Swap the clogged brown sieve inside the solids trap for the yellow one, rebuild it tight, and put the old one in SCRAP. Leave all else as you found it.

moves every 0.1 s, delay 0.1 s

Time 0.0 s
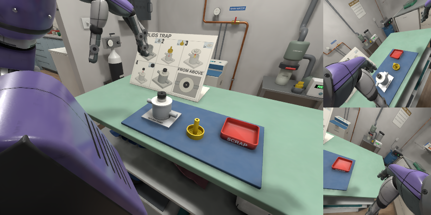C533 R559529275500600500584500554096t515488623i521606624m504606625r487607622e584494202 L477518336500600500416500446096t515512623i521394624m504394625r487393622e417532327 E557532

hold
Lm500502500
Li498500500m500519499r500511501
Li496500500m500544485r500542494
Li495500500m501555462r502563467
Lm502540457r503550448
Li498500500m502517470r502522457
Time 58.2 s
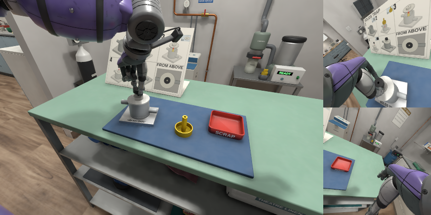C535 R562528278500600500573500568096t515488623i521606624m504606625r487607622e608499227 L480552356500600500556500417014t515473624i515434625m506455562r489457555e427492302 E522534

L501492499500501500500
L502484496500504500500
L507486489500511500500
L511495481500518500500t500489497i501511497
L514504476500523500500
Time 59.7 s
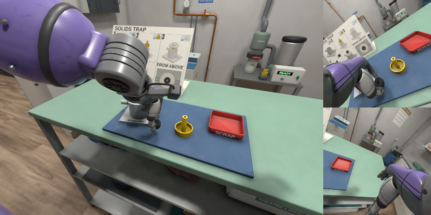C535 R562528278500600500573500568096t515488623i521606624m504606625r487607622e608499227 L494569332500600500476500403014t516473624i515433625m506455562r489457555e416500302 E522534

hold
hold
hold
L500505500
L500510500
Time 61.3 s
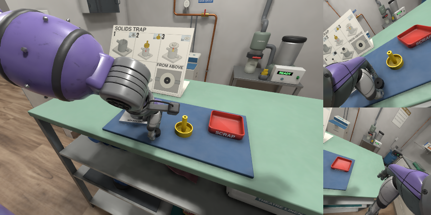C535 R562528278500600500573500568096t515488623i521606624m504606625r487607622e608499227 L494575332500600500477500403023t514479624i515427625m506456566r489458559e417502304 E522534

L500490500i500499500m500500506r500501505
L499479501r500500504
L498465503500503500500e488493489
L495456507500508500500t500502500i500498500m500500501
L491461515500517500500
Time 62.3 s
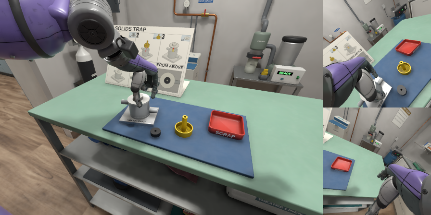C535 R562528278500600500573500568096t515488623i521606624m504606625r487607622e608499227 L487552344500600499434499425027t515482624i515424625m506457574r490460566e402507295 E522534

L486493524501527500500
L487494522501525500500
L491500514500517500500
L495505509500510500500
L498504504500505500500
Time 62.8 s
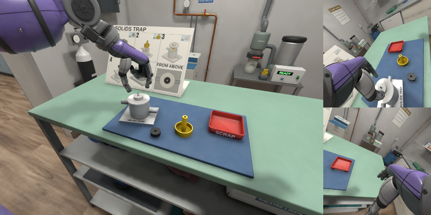C535 R562528278500600500573500568096t515488623i521606624m504606625r487607622e608499227 L480550355501600500409500458027t515482624i515424625m506457574r490460566e403510298 E522534

hold
hold
hold
L500506500
L500511500t500497500i500503500
L499513500t500495500i500505500
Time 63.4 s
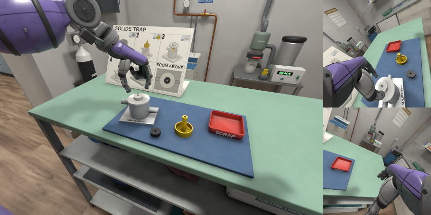C535 R562528278500600500573500568096t515488623i521606624m504606625r487607622e608499227 L480552356501600500408500460027t515482624i515424625m506457574r490460566e403511298 E522534

L499512500i500505500
L500510500t500496500i500505500
L500507500t500497500i500505500
L500504500t500497500i500505500
Lt500497500i500506500
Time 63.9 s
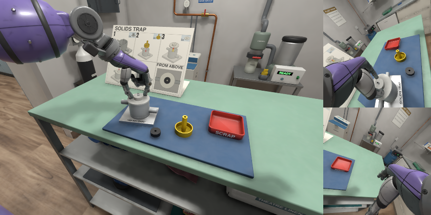C535 R562528278500600500573500568096t515488623i521606624m504606625r487607622e608499227 L480557356501600500408500460017t515476624i515431626m506457574r490460566e402513298 E522534

Lt500496500i500501500
Lt500498500i500504499
Lt500494499i501508498m500500498r500499498
L500500500t501490497i502513496m500500497r500500497
L500498500i502511497m500500497r500500497
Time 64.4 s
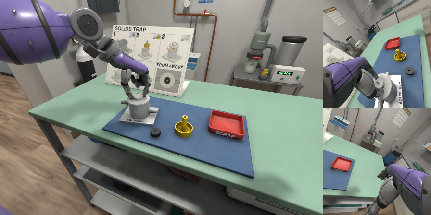C535 R562528278500600500573500568096t515488623i521606624m504606625r487607622e608499227 L480557356501600500408500460015t515475624i515434625m507457573r490459564e402513298 E522534

L500490500t501488497i502512497m500500497r500500497
L500480500m500500497r500500497
L500471500m500500497r500500497e503493500
L501467500m500500497r500499497e505492501
L505468501
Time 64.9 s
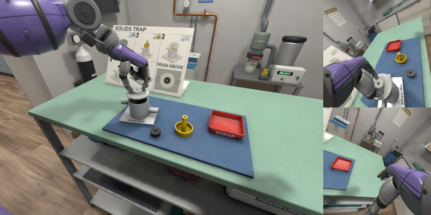C535 R562528278500600500573500568096t515488623i521606624m504606625r487607622e608499227 L480549356501600500408501460014t515474624i516434625m507457568r490460560e404510298 E522534

L513474503500500501500m500500497r500499498
L525490507
L536507511m500499498r500499498
L541521513
L542529513
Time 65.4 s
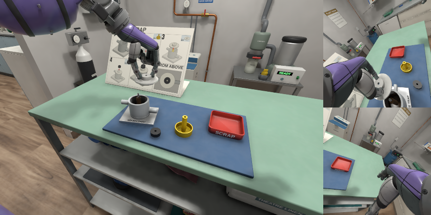C535 R562528278500600500573500568096t515488623i521606624m504606625r487607622e608499227 L492543359500600499408499460014t515474624i516434625m507456564r490458556e416505305 E522534

L538535511m500499499r500499499
L533538510
L524539507
L514537504
L506530502
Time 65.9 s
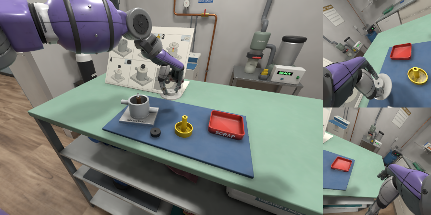C535 R562528278500600500573500568096t515488623i521606624m504606625r487607622e608499227 L509562364499600499408499460015t515474624i516434625m507455563r490457555e428510312 E522534

L502520501
L500509500
L500503500
hold
L500500500
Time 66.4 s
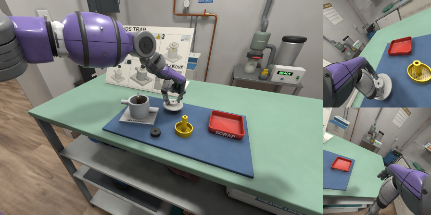C535 R562528278500600500573500568096t515488623i521606624m504606625r487607622e608499227 L510569365500600500408500460015t515474624i516434625m507455563r490457555e429512313 E522534

L500500500
L500505500
L500510500
L500511500
L499508500t501491498i501509498
L499504500t500497499i500503499
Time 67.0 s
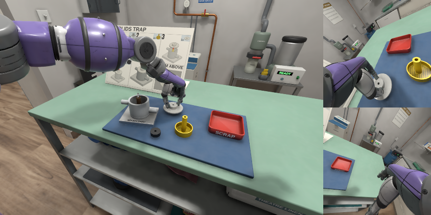C535 R562528278500600500573500568096t515488623i521606624m504606625r487607622e608499227 L510573365500600500408500460015t515474624i515434625m507455563r490457555e429513313 E522534

L500502500500499500500t500501500i500499500
Lt500501500i500499500
Lt500502500i500498500
Lt500502500i500498500
Lt500505500i500494500m500501502r500501502
Lt500504500m500501505r500501505
Li500496500m500502507r500501505
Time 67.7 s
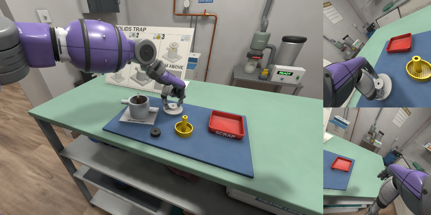C535 R562528278500600500573500568096t515488623i521606624m504606625r487607622e608499227 L510573365500600500409500460022t515479624i515428625m507456564r490457556e429513313 E522534

L500498500m500501507r500501505
L500490500m500500506r500501505
L498480499t500497500i500503500r500502505
L490469497t500495500i500505500
L480462494i500505500
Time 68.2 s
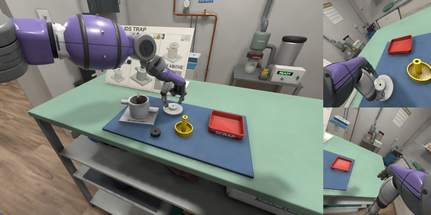C535 R562528278500600500573500568096t515488623i521606624m504606625r487607622e608499227 L509568364500600500409500460022t515479624i515428625m507457574r490460565e427510312 E522534

L470461491t500496500i500505500
L463465489i500505500
L459471488500501500500t500497501
L458477487t500497500
L462488488t500499500i500503500
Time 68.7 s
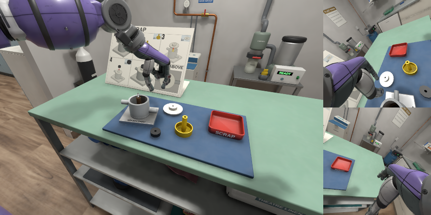C535 R562528278500600500573500568096t515488623i521606624m504606625r487607622e608499227 L492550359500600500408500460014t515474625i515435626m507457574r490460566e411507302 E522534

L468498491t500498500i499500500
L480507495
L491511498i500499500
L498509499
hold
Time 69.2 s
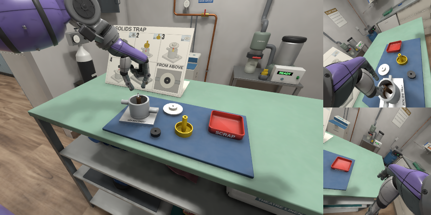C535 R562528278500600500573500568096t515488623i521606624m504606625r487607622e608499227 L480551356500600500408500460011t516472625i515435626m507456574r490460566e403511298 E522534

L500501500
hold
L500501500
L500507500
L500514500
L500518500
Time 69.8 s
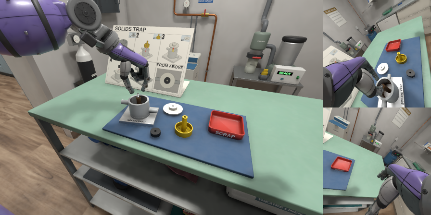C535 R562528278500600500573500568096t515488623i521606624m504606625r487607622e608499227 L480554356500600500408500460011t516472625i515435626m507456574r490460566e403512298 E522534

L500517500t499497500i500504500
L500513499t499495500i500506500
L500510499t500495500
L500505500t500495500i501506500
Lt500499500i500503500
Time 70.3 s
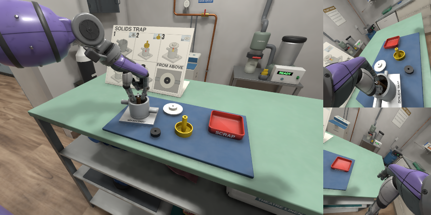C535 R562528278500600500573500568096t515488623i521606624m504606625r487607622e608499227 L480560355500600500408500460004t515467625i516440626m507456574r490460566e402514298 E522534

Lt500496498i501506498
Lt501491497i502509496m500500497r500499498
L500499500t501488496i502512495r500500497
L500491500i502511496m500500497r500500497
L500482500m500500497r500500497
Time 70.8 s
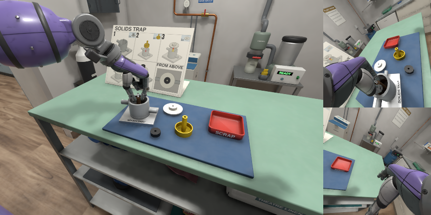C535 R562528278500600500573500568096t515488623i521606624m504606625r487607622e608499227 L480559355500600500408500460002t515466624i516442625m507456571r490460563e402513298 E522534

L500474500m500500497r500500497e502496500
L500469500m500500497r500500497e503494500
L500466500
L500468500m500500497r500499497
L500475500
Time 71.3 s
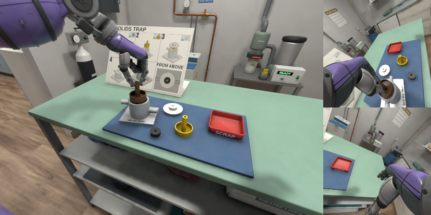C535 R562528278500600500573500568096t515488623i521606624m504606625r487607622e608499227 L480543355500600500408500460002t515466624i516442625m507456567r490460559e404509298 E522534

L500482500m500500497r500499498
L500492500
Lm500499498r500499499
hold
hold
B500500495
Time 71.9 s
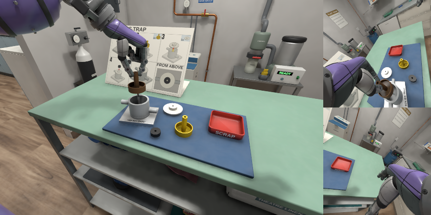C535 R562528278500600500573500568096t515488623i521606624m504606625r487607622e608499227 L480539355500600500408500460003t515466624i516442625m507455563r490458556e405507298 E522534

B500500481
B500500463
B500500449
B500500445
B500500451
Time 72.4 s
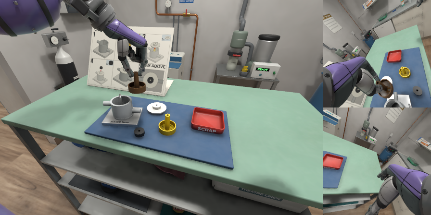C535 R562528278500600500573500568096t515488623i521606624m504606625r487607622e608499227 L480539355500600500408500460003t515466624i516442625m507455563r490458556e405507298 E522534

B500500466
B500500486
L499500500t502489497r500499499
hold
hold
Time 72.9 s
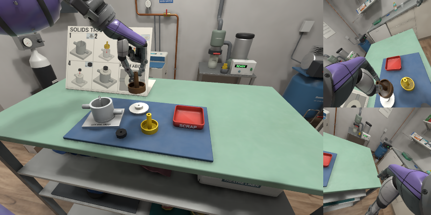C535 R562528278500600500573500568096t515488623i521606624m504606625r487607622e608499227 L480539355500600500408500460003t515466624i516442625m507455563r490457556e405507298 E522534

hold
L501500500
L508503499
L517506498500499500500
L530511496500497500500
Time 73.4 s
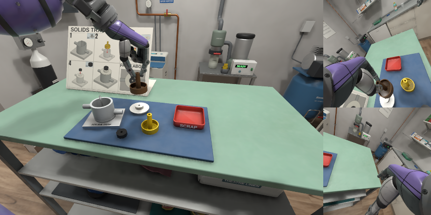C535 R562528278500600500573500568096t515488623i521606624m504606625r487607622e608499227 L483540355500600500408500460003t516466624i516442625m507455563r490457555e407506299 E522534

L540514495500496500500
L546516494500497500500
L547517494500497500500
L548517494500497500500
L546516495501496499500
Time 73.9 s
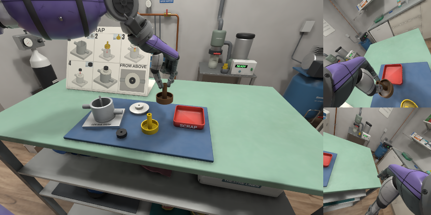C535 R562528278500600500573500568096t515488623i521606624m504606625r487607622e608499227 L507548352499600500411499454003t516466624i516442625m507455563r490457555e421501305 E522534

L541515495
L535514495500497499500
L523512497
L512510499
L504506500
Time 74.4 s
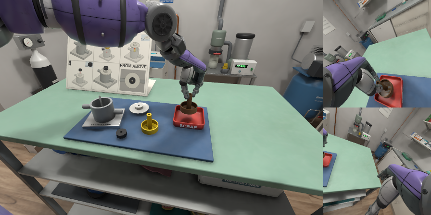C535 R562528278500600500573500568096t515488623i521606624m504606625r487607622e608499227 L522555350500600500413500450003t516466624i516442625m507455563r490457555e433499309 E522534

L501502500
hold
hold
L500507500
L500513500
L500516500
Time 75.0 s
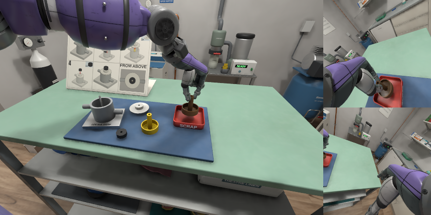C535 R562528278500600500573500568096t515488623i521606624m504606625r487607622e608499227 L522558350500600500413500451003t516466624i516442625m507455563r490457555e433500309 E522534

L500514500
L499512500e500508504
L500509500t501492498i501508498e498509504
Lt500497499i500503499e499507503
L500501500500499500500t500501500i500499500
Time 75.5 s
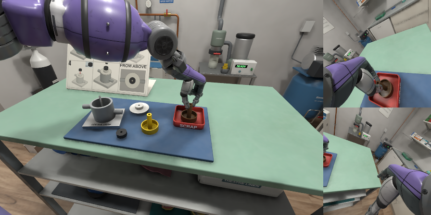C535 R562528278500600500573500568096t515488623i521606624m504606625r487607622e608499227 L522564350500600500413500451003t516466624i516442626m507455563r490457555e433503311 E522534

Lt500502500
Lt500502500i500498500
Lt500502500i500498500
Lt500503500i499497500
Li499496500m500502503r500502504
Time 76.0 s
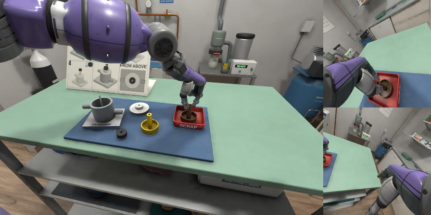C535 R562528278500600500573500568096t515488623i521606624m504606625r487607622e608499227 L522564350500600500414500450007t515469624i516439626m507455563r490457555e433503311 E522534

Lm500502504r500501505
L500498500m499501507r500501506
L500492500r500501506
L499486500t500502500i500498500r500501505
L491484497t500504500i500497500m500500502
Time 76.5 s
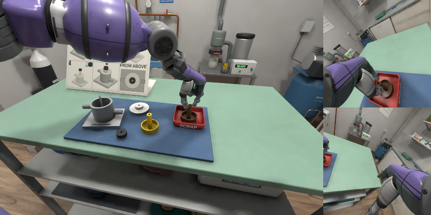C535 R562528278500600500573500568096t515488623i521606624m504606625r487607622e608499227 L522562350500600500414500450010t515471624i515435626m506457570r490459563e433502310 E522534

L481486494500499500500m500500502
L469491489500498500500m500500502
L460496486500497500500m500500502r500501501
L455498485500496500500m500499502
L455498484500497501500
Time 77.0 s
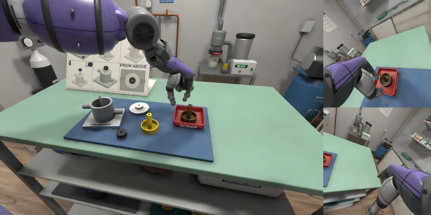C535 R562528278500600500573500568096t515488623i521606624m504606625r487607622e608499227 L508557345501600500415501447016t515475624i515432626m506457573r490460566e416502303 E522534

L460498486500497501500
L466500488
L477503492499499500500
L487506496
L495505499
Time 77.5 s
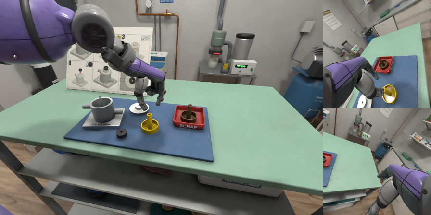C535 R562528278500600500573500568096t515488623i521606624m504606625r487607622e608499227 L491557339501600500418501443016t515475624i515432626m506456574r490460566e402507295 E522534

hold
hold
hold
L500506500
L500512500
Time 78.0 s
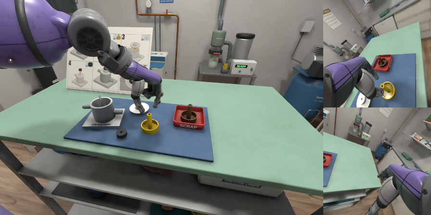C535 R562528278500600500573500568096t515488623i521606624m504606625r487607622e608499227 L490559339500600500417500444016t515475624i515432626m506456574r490460566e401508295 E522534

L500514500500499500500
L500513499t500497500i500504500
L500511499t500495500i500506500
L500508500i500506500
Lt500496500i500506500
